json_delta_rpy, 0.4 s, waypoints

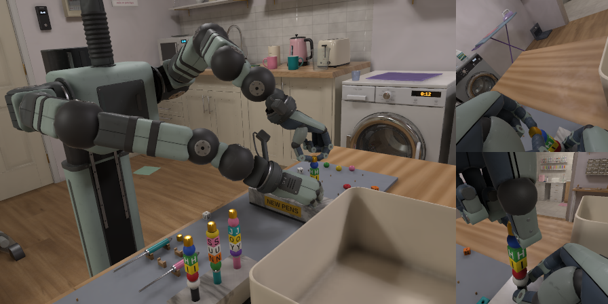R 663 97 67, -6 74 -67, 100 8 0, 2, tips 13 27 105, 13 47 106, 6 37 53, -8 36 47. L 659 106 139, 22 -13 -97, -50 -86 0, 3, tips 14 -27 90, 15 -48 91, 5 -37 59, -8 -34 53. Base. Camera 1002 -510 410, -66 68 -32, 74 67 -8

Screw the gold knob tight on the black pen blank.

{"right": {"position": {"x": -0.8, "y": -0.1, "z": -0.2}, "grip": 0.00, "thumb": {"thumb_x": 2.2, "thumb_y": 8.9, "thumb_z": -3.2}, "index": {"index_x": 2.1, "index_y": -12.0, "index_z": -4.4}, "middle": {"middle_x": 0.0, "middle_y": 0.2, "middle_z": 0.5}, "ring": {"ring_x": 0.0, "ring_y": 0.0, "ring_z": -0.1}}, "left": {"position": {"x": 0.6, "y": -0.6, "z": 1.4}, "rotation": {"roll": 0.2, "pitch": 0.2, "yaw": -22.3}, "grip": 0.00, "thumb": {"thumb_x": 1.1, "thumb_y": -9.8, "thumb_z": -4.0}, "index": {"index_x": 2.2, "index_y": 9.1, "index_z": -5.1}, "middle": {"middle_x": 0.0, "middle_y": 0.0, "middle_z": -2.7}, "ring": {"ring_x": 0.0, "ring_y": 0.0, "ring_z": -2.6}}, "base": {"forward": 0.0, "left": 0.1, "turn_left": 0.0}}
